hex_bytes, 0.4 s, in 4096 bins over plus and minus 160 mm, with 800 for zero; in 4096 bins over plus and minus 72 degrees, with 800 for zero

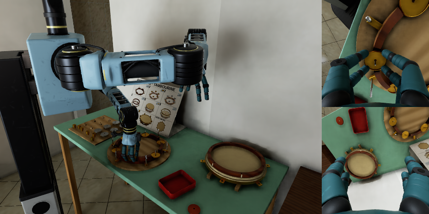R 135 287 849, 0 100 0, -46 0 89, 112, tips 19 -66 131, 19 66 131, -19 66 131, -19 -66 131. L -140 605 850, 0 100 0, 21 0 98, 24, tips 19 20 130, 19 -20 131, -19 -20 130, -19 20 130. Base. Camera 651, 0 38 92, 100 0 0

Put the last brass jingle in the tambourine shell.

800800800800800800000800800800800800800800800800800800800800800879800800800EB17FF80D80980680C7F480D8057F480D7EA7EB800800800
